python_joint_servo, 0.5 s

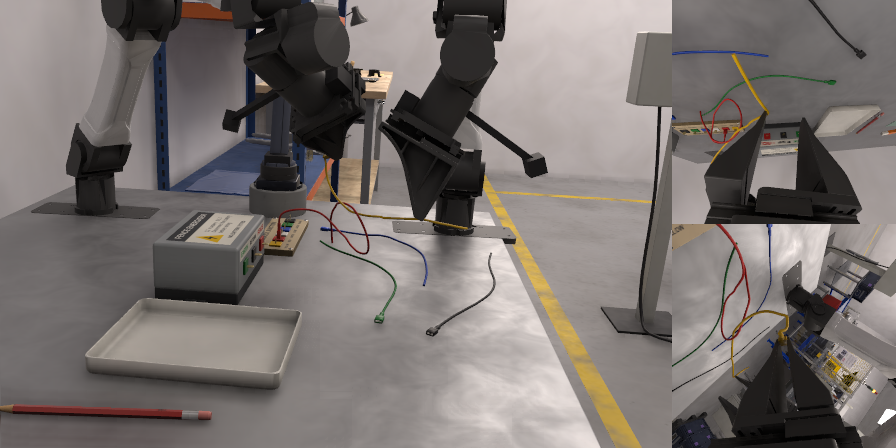R joints 51 32 68 65 38 -21, 226 104 1011, -51 61 -60, -78 -5 62, 9. L joints 9 -7 116 60 64 -90, 337 221 964, 11 -46 -88, 97 -15 20, 40. Camera 1118 141 1168, -96 -3 -28, -5 100 4
right.servo_j([0.893, 0.553, 1.189, 1.143, 0.668, -0.361])
right.gripper.move(0.009)
left.servo_j([0.156, -0.130, 2.025, 1.046, 1.118, -1.567])
left.gripper.move(0.040)

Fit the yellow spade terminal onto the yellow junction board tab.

right.servo_j([0.791, 0.608, 1.139, 1.177, 0.600, -0.102])
right.gripper.move(0.000)
left.servo_j([0.556, -0.520, 2.190, 0.948, 1.525, -0.988])
